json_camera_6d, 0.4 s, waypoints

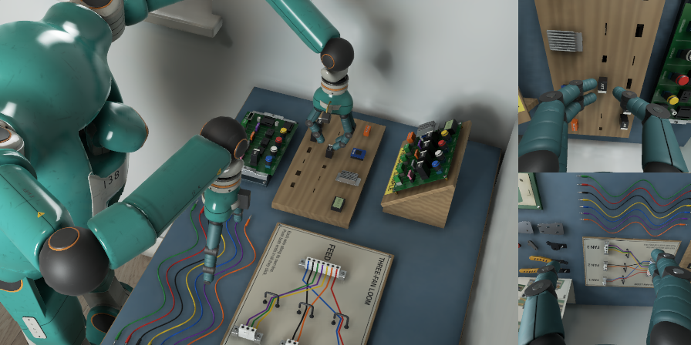R -66 121 1479, -5 73 68, 24 -65 72, 126, tips 0 -75 146, 12 74 147, -12 74 147. L 163 -77 1996, -2 75 66, -95 -23 23, 22, tips 0 20 146, 12 -19 146, -12 -19 146. Base. Camera 1357, 5 -73 -68
{"right": {"position": [-0.066, 0.121, 1.479], "rotation": [-0.970, -0.196, 0.143, 0.238, -0.651, 0.720], "gripper": 0.126, "thumb": [0.000, -0.075, 0.146], "index": [0.012, 0.074, 0.147], "middle": [-0.012, 0.074, 0.147]}, "left": {"position": [0.163, -0.077, 1.996], "rotation": [-0.325, 0.624, -0.711, -0.946, -0.226, 0.233], "gripper": 0.022, "thumb": [0.000, 0.020, 0.146], "index": [0.012, -0.019, 0.146], "middle": [-0.012, -0.019, 0.146]}, "base": [0.000, 0.000, 0.000]}

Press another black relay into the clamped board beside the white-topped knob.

{"right": {"position": [-0.066, 0.122, 1.479], "rotation": [-0.970, -0.197, 0.143, 0.238, -0.652, 0.720], "gripper": 0.126, "thumb": [0.000, -0.075, 0.146], "index": [0.012, 0.074, 0.147], "middle": [-0.012, 0.074, 0.147]}, "left": {"position": [0.167, -0.073, 2.001], "rotation": [-0.333, 0.626, -0.705, -0.943, -0.228, 0.243], "gripper": 0.023, "thumb": [0.000, 0.020, 0.146], "index": [0.012, -0.018, 0.147], "middle": [-0.012, -0.019, 0.146]}, "base": [0.000, 0.000, 0.000]}
